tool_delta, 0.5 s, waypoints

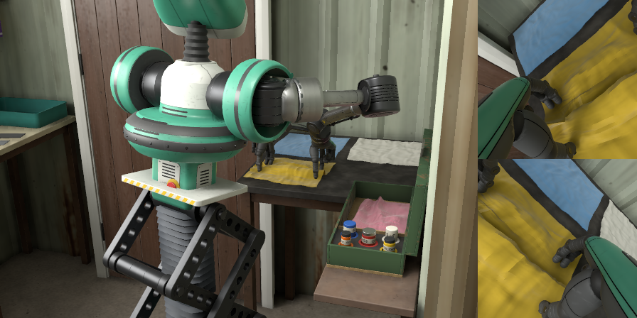R 236 690 1752, -1 100 -4, 25 5 97, 60, tips 15 10 124, 24 84 125, 6 84 125, -10 40 66, -21 39 60. L 64 690 1828, -2 100 -4, -44 -5 -90, 60, tips 15 -9 125, 23 -84 125, 6 -85 125, -9 -41 66, -21 -39 60. Base. Camera 1487, -1 34 94, 100 3 0

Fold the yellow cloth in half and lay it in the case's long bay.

R501494501501500500501t500500500i500500500m500502501r500500500l500500500 L500504500500500500499t499500500i500500500m500501500r500500500l500500499 B500500500
